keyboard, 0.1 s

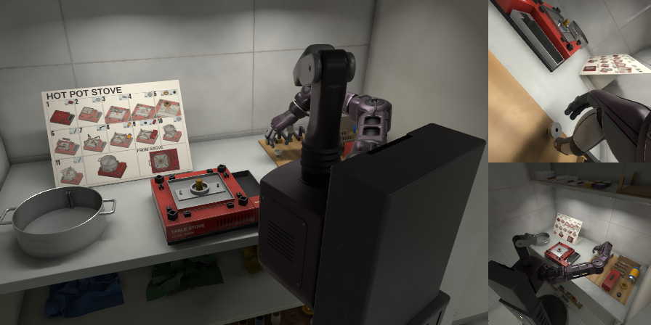R 123 580 1227, -6 98 19, -96 0 -29, 38, tips 13 14 104, 20 65 105, 5 65 105, -8 34 56, -18 33 50. Base. Camera 643, 0 47 88, 100 -1 0

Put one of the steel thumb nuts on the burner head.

> f5 w1
